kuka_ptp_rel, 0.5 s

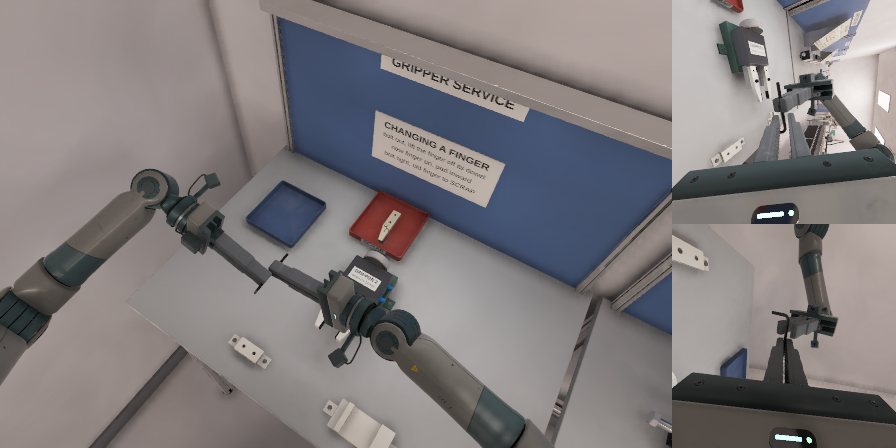R joints 40 42 -60 114 -86 16 -129, 587 8 182, 35 93 -10, 4 9 99, 4. L joints 48 30 -41 91 113 -83 -154, 564 31 186, -31 -86 -42, -15 -39 91, 16. Torso joints 780. Base. Camera 215 -200 906, 57 14 -81, 22 -97 -1

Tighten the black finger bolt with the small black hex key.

R: PTP_REL {A1 -0.01, A2 -0.16, A3 0.52, A4 -0.52, A5 1.82, A6 1.14, A7 -1.99}
R: GRIP(0.0)
L: PTP_REL {A1 0.07, A2 3.77, A3 1.77, A4 2.67, A5 -1.17, A6 0.25, A7 0.25}
L: GRIP(27.7)
